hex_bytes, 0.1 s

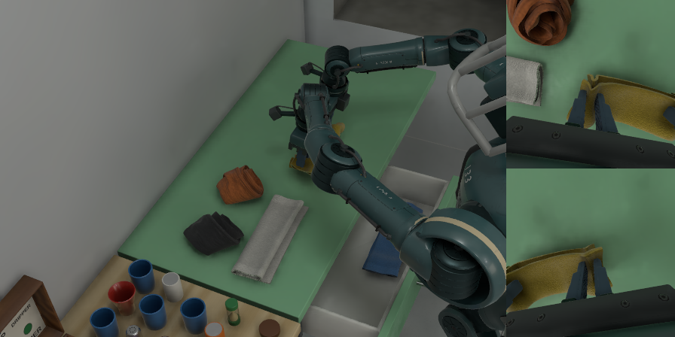R 78 1329 1566, -15 98 8, 50 0 87, 12. L 13 1330 1437, -15 99 8, 46 0 89, 15. Base. Camera 2174, -6 68 73, 100 8 0

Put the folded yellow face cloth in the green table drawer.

7F57FF7F0800800800EB77F68027EF800800800E8D800800800
